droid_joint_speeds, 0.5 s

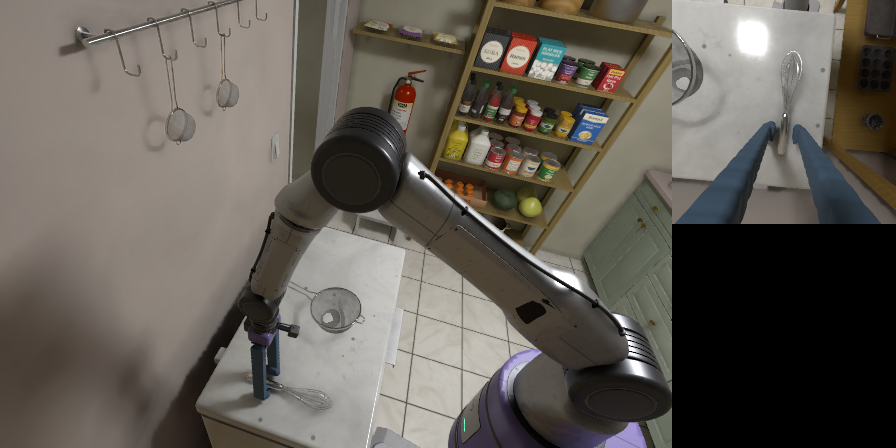R joints -11 56 108 0 16 1, 675 125 40, -1 0 -100, -17 98 0, 46. Torso joints 407. Camera 377 520 1112, 28 -70 -66, -88 -46 12

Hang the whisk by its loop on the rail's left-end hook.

[0.00, 0.04, -0.01, 0.00, -0.03, 0.00, 0.81, 0.000]
